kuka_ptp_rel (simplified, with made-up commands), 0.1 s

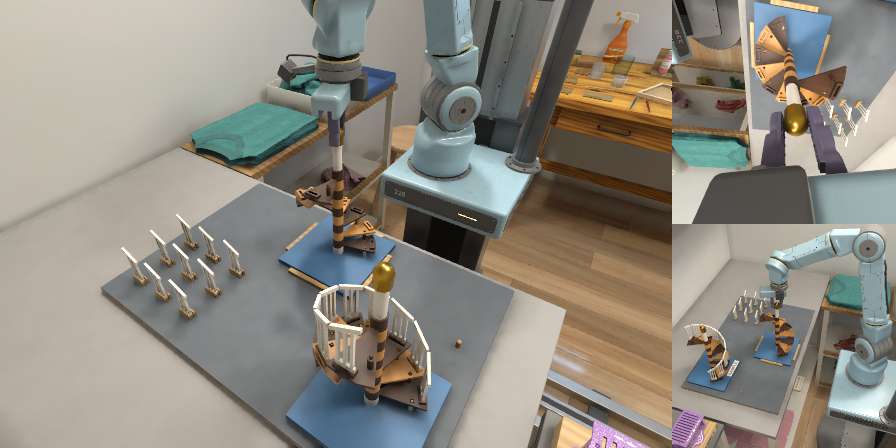R joints 41 12 40 111 -29 71 -127, 462 -46 286, 0 0 -100, 94 35 0, 22. Torso joints 503. Base. Camera 939 285 566, -63 -45 -64, -57 82 -1

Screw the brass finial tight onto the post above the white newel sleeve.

PTP_REL {A1 -0.04, A2 0.00, A3 -0.04, A4 -0.02, A5 0.00, A6 0.03, A7 0.22}
GRIP(0.0)
